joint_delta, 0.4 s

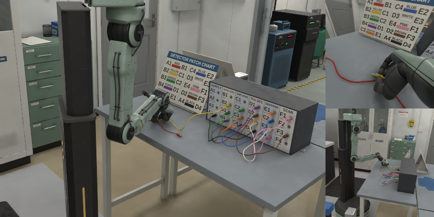R joints -43 -10 115 14 -64 17, 346 365 2, -22 34 -91, 84 54 0, 0, tips 23 40 129, 26 67 131, 8 52 78, -13 50 70. Torso joints 708. Base. Camera -266 -1411 831, 32 87 -37, 95 -32 4

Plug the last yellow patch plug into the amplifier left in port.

R512531584421404620501t500507498i500494497m500502497r500501497
